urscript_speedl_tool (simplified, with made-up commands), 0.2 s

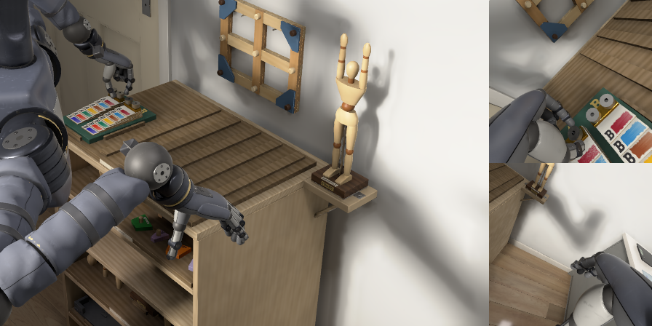R -41 852 1114, 0 100 0, 84 0 55, 96, tips 15 -12 123, 21 106 124, 4 106 125, -13 107 122, -28 104 102. L -306 1030 2017, 0 100 -1, -87 0 -49, 13, tips 17 -26 124, 15 -66 125, 7 -44 63, -10 -42 56, -22 -42 51. Base. Camera 1109, 2 53 85, 100 -4 0

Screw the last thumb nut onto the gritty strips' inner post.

right: speedl(in_tool([0.000, 0.000, 0.000, 0.00, 0.00, 0.00]), a=5)
right: rq_move(0)
right: set_thumb([0.000, 0.000, 0.000])
right: set_index([0.000, 0.000, 0.000])
right: set_middle([0.000, 0.000, 0.000])
right: set_ring([0.000, 0.000, 0.000])
right: set_little([0.000, 0.000, 0.000])
left: speedl(in_tool([-0.001, -0.002, -0.001, 0.04, 0.00, -2.02]), a=5)
left: rq_move(216)
left: set_thumb([0.000, 0.000, 0.000])
left: set_index([0.001, -0.007, 0.000])
left: set_middle([-0.005, 0.005, 0.025])
left: set_ring([0.001, 0.009, 0.013])
left: set_little([-0.002, 0.004, 0.010])
set_base([0.000, 0.000, 0.00])
